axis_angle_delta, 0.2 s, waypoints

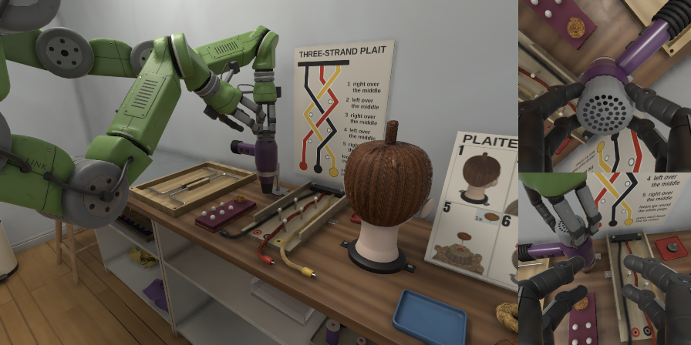R 551 -91 281, 77 1 -64, 0 -100 -1, 40, tips 18 -28 147, 18 28 146, -18 28 147, -18 -28 147. L 677 -25 227, 0 0 -100, 67 74 0, 39, tips 19 27 146, 18 -28 146, -18 -27 146, -18 27 146. Base. Camera 47 -635 419, 65 67 -35, 71 -71 -4

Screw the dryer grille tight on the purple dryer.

right position: 0.0 0.0 0.0; gripper: 4.0; thumb: 0.0 -0.1 0.0; index: 0.0 0.0 0.0; middle: 0.0 0.0 0.0; ring: 0.0 0.0 0.0
left position: 0.0 0.1 0.1; rotation: 0.00 0.00 -1.00 18.5; gripper: 2.5; thumb: -0.1 -2.6 -1.0; index: 0.0 4.0 -1.9; middle: 0.0 3.9 -1.9; ring: 0.0 -3.8 -1.8
base: 0.0 0.0 0.0
